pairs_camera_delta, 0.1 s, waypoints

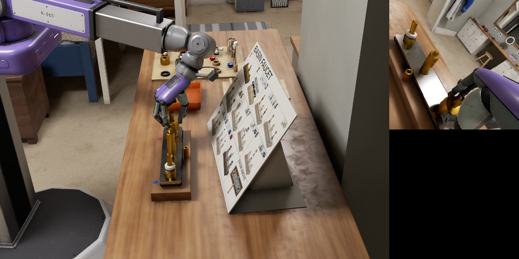R -63 -22 1437, 4 85 53, -88 28 -38, 29, tips 15 25 122, 24 69 123, 5 69 123, -8 29 64, -17 31 56. Camera 824, -4 -85 -53

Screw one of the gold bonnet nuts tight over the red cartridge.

position x=+1 y=+0 z=+1 rotation rx=+0.0 ry=-0.2 rz=+0.0 grip=+2 thumb thumb_x=+0 thumb_y=-1 thumb_z=+0 index index_x=+0 index_y=+1 index_z=+0 middle middle_x=+0 middle_y=+1 middle_z=-1 ring ring_x=+0 ring_y=+0 ring_z=+1 little little_x=+1 little_y=+0 little_z=+1
